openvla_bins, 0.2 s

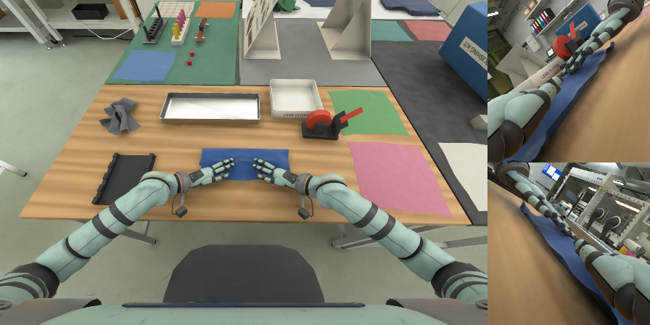R 80 70 605, -44 37 82, -63 -77 1, 24, tips 47 87 63, 22 118 85, 4 129 84. L -83 69 606, 44 38 81, -65 76 0, 26, tips 46 -88 62, 23 -121 81, 4 -130 84. Base. Head 0 52. Camera 1348, 0 -51 -86

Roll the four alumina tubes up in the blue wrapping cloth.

128 128 128 128 128 128 75 128 128 128 128 129 127 128 128 128 128 128 128 128 128 128 78 128 128 128 128 128 128 128 128 129 128 128 128 128 128
